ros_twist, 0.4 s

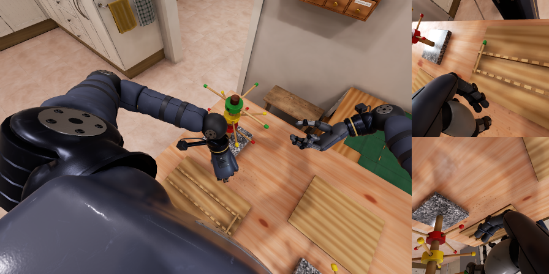R 562 -1 244, -27 95 -14, -35 -23 -91, 42, tips 15 18 125, 24 76 126, 7 75 125, -9 40 66, -21 39 59. L 318 145 145, 27 13 -95, 55 79 27, 12, tips 15 -33 125, 24 -60 126, 7 -60 125, -10 -41 66, -21 -39 60. Base. Head 38 59. Camera 104 42 763, 41 32 -86, 61 -79 0

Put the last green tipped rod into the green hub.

right_twist: {linear: {x: 0.000, y: 0.000, z: 0.000}, angular: {x: 0.00, y: 0.00, z: 0.00}}
right_gripper: {position: 0.042}
right_thumb: {thumb_x: 0.000, thumb_y: 0.000, thumb_z: 0.000}
right_index: {index_x: 0.000, index_y: 0.000, index_z: 0.000}
right_middle: {middle_x: 0.000, middle_y: 0.000, middle_z: 0.000}
right_ring: {ring_x: 0.000, ring_y: 0.000, ring_z: 0.000}
right_little: {little_x: 0.000, little_y: 0.000, little_z: 0.000}
left_twist: {linear: {x: -0.152, y: -0.181, z: -0.104}, angular: {x: -0.53, y: 0.34, z: 0.70}}
left_gripper: {position: 0.012}
left_thumb: {thumb_x: 0.000, thumb_y: 0.000, thumb_z: 0.000}
left_index: {index_x: 0.000, index_y: 0.000, index_z: 0.000}
left_middle: {middle_x: 0.000, middle_y: 0.000, middle_z: 0.000}
left_ring: {ring_x: 0.000, ring_y: 0.000, ring_z: 0.000}
left_little: {little_x: 0.000, little_y: 0.000, little_z: 0.000}
cmd_vel: {linear: {x: 0.000, y: 0.000}, angular: {z: 0.000}}
head: {pan: 0.00, tilt: 0.00}
